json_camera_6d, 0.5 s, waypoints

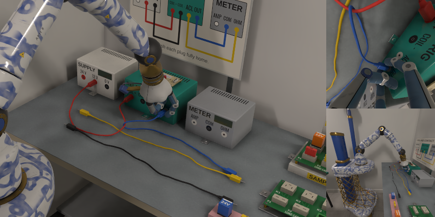R -8 15 1530, 13 66 74, 52 -68 51, 28, tips 0 27 107, 17 9 146, -17 9 146. Base. Camera 863, 6 -85 -53
{"arm": {"position": [-0.008, 0.015, 1.530], "rotation": [-0.842, -0.323, 0.431, 0.523, -0.681, 0.512], "gripper": 0.028, "thumb": [0.000, 0.027, 0.107], "index": [0.017, 0.009, 0.146], "middle": [-0.017, 0.009, 0.146]}, "base": [0.000, 0.000, 0.000]}

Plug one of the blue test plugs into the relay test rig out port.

{"arm": {"position": [-0.021, 0.027, 1.514], "rotation": [-0.827, -0.337, 0.450, 0.505, -0.797, 0.331], "gripper": 0.027, "thumb": [0.000, 0.027, 0.107], "index": [0.017, 0.009, 0.147], "middle": [-0.017, 0.009, 0.146]}, "base": [0.000, 0.000, 0.000]}
